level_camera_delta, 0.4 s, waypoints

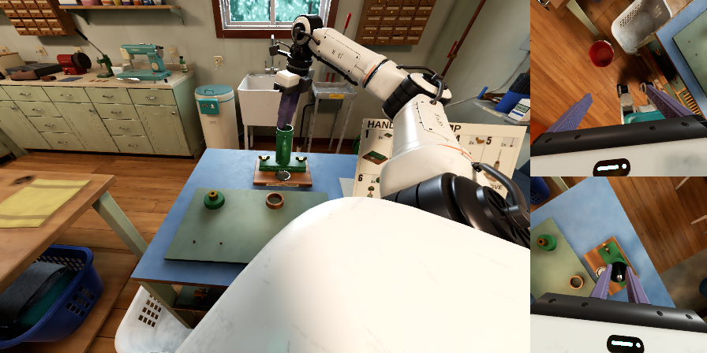R 67 281 626, -14 98 14, 68 -1 73, 32. L -310 204 -61, 0 100 0, 57 0 82, 128. Base. Head -55 40. Camera 492, 0 65 76, 100 0 0

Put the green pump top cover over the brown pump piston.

R499455500 L500500500 B500500500
